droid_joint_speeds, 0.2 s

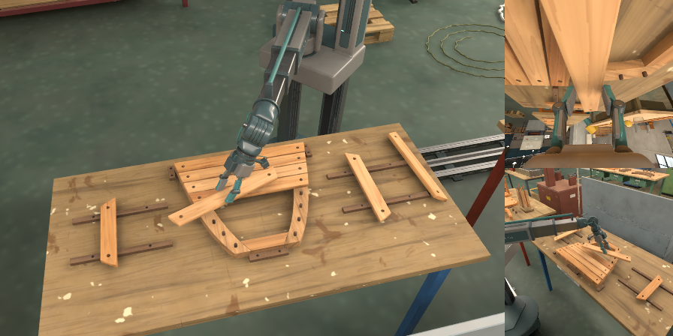R joints -22 91 117 117 -22 -69 47, 803 215 106, 48 -19 -86, 37 93 0, 45. Torso joints 599. Base. Camera 1467 807 1156, -55 -41 -73, -59 81 0

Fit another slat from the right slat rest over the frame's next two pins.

[-0.29, -0.03, -0.005, -0.005, -0.28, -0.40, 0.93, 0.63, 0.000, 0.000, 0.000, 0.00]
